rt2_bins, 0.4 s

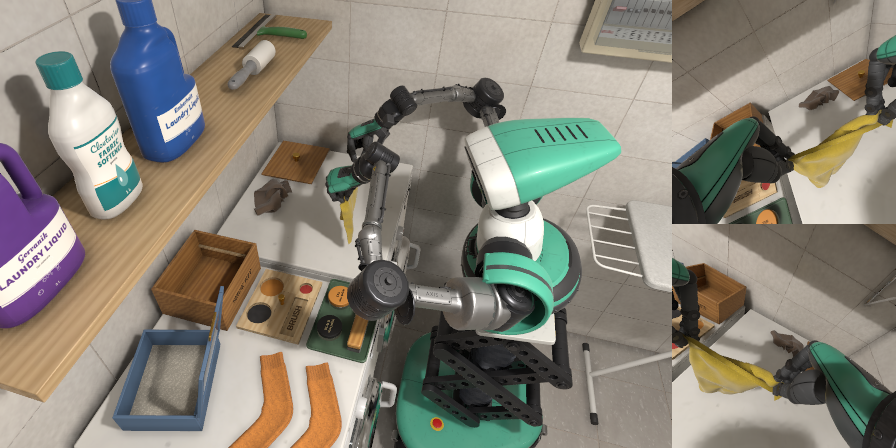R 484 -194 242, 1 21 -98, 100 -1 1, 0, tips 16 39 126, 25 50 126, 7 49 127, -10 43 56, -22 42 51. L 483 -32 244, 0 -21 -98, -100 0 0, 0, tips 14 -40 125, 23 -49 125, 5 -49 126, -10 -43 56, -22 -42 51. Base. Camera 243 861 1043, 20 -69 -70, -96 -28 0

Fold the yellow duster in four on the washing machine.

0 128 128 128 127 128 129 255 128 128 128 128 128 128 128 128 128 128 128 128 128 128 128 128 128 128 128 128 128 255 128 128 128 128 128 128 128 128 128 128 128 128 128 128 128 128 128 128
